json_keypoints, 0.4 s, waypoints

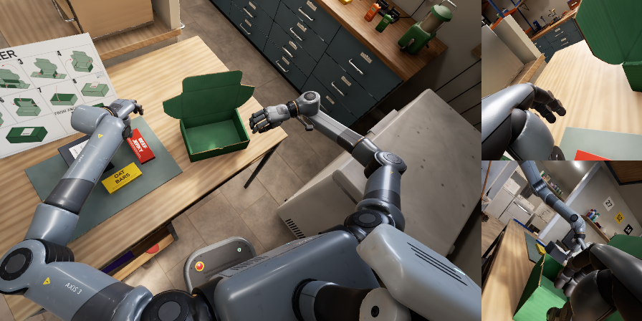R 545 -217 899, 3 54 -84, 5 84 54, 26, tips 17 25 123, 25 68 124, 6 68 125, -14 68 121. L 695 218 888, 8 -11 -99, -85 51 -12, 73, tips 17 -2 123, 28 -91 124, 6 -92 125, -17 -91 121. Base. Camera 172 162 1645, 32 -32 -89, -35 -91 20
{"right": {"points": [540.8, -281.4, 999.8, 543.5, -236.2, 886.3, 545.6, -197.4, 911.2], "thumb": [17.0, 25.4, 123.2], "index": [25.5, 68.1, 124.3], "middle": [5.6, 67.8, 124.6], "ring": [-14.5, 68.3, 121.1]}, "left": {"points": [686.0, 231.2, 1007.0, 655.6, 242.0, 882.5, 734.4, 194.5, 893.6], "thumb": [16.9, -2.1, 123.5], "index": [27.6, -91.0, 124.5], "middle": [5.6, -91.7, 124.5], "ring": [-16.6, -91.3, 121.2]}, "base": [0.0, 0.0, 0.000]}

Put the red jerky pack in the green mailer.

{"right": {"points": [541.0, -281.6, 1000.1, 543.7, -236.4, 886.7, 545.8, -197.6, 911.5], "thumb": [17.0, 24.9, 123.3], "index": [25.3, 68.3, 124.3], "middle": [5.6, 68.1, 124.6], "ring": [-14.9, 68.9, 121.2]}, "left": {"points": [654.5, 221.5, 1017.9, 626.9, 259.7, 898.2, 678.5, 182.7, 897.6], "thumb": [17.0, -2.2, 123.5], "index": [27.5, -91.0, 124.4], "middle": [5.6, -91.8, 124.5], "ring": [-16.2, -91.4, 121.2]}}
